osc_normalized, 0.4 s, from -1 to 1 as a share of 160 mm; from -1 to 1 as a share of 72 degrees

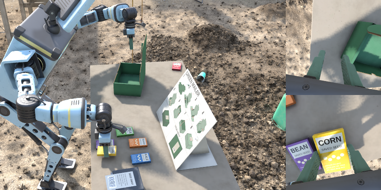R 524 -518 844, 1 0 -100, 17 -99 1, 54. L 509 298 948, 7 -19 -98, 17 -96 20, 34. Base. Camera 817 -1610 1948, -10 81 -58, 99 13 1

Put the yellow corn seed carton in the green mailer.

[0.002, 0.625, 0.202, 0.000, 0.000, -0.017, 0.08, 0.000, 0.000, 0.000, 0.000, 0.000, 0.000, 0.38, 0.000, 0.000, 0.000]
